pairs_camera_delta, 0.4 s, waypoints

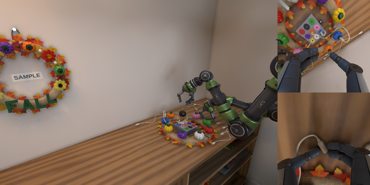R 581 236 1246, 0 94 34, 70 25 -67, 19, tips 0 -19 129, 12 18 130, -12 18 130. L 327 63 1046, -14 82 56, -96 -25 11, 30, tips 0 24 146, 12 -23 147, -12 -23 147. Base. Camera 630, -3 -95 -31

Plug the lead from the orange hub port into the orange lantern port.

R: position x=+1 y=+4 z=+2 rotation rx=-0.2 ry=+0.1 rz=-0.2 grip=-12 thumb thumb_x=+0 thumb_y=+5 thumb_z=+1 index index_x=+0 index_y=-7 index_z=+0 middle middle_x=+0 middle_y=-7 middle_z=+0 | L: position x=+0 y=+0 z=+0 rotation rx=+0.0 ry=+0.0 rz=-0.1 grip=-1 thumb thumb_x=+0 thumb_y=+0 thumb_z=+0 index index_x=+0 index_y=-1 index_z=+0 middle middle_x=+0 middle_y=+0 middle_z=+0 | base forward=+0 left=+0 turn_left=+0.0
